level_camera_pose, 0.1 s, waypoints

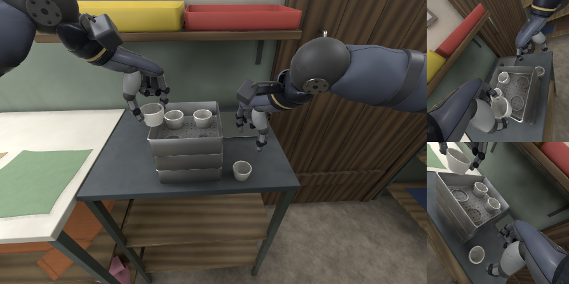R 87 283 358, 0 100 0, -42 -1 91, 41, tips 15 9 124, 15 85 125, 6 43 74, -10 40 66, -22 39 59. L -134 210 363, 0 100 0, -62 0 -78, 28, tips 15 -16 124, 15 -74 126, 6 -45 64, -10 -43 57, -22 -42 52. Base. Head 0 40. Camera 421, 0 64 77, 100 0 0
R522571339500600500458499591041t500500500i500500500m500500500r500500500l500500500 L467553341500600500438500422028t500500500i500500500m500500500r500500500l500500500 B500500500 E500500

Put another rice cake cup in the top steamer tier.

R521577338500600500459500591041i500499500 L473554342501600500434501425012t500492499i501508499m500500499r500500499 B501500500 E505500
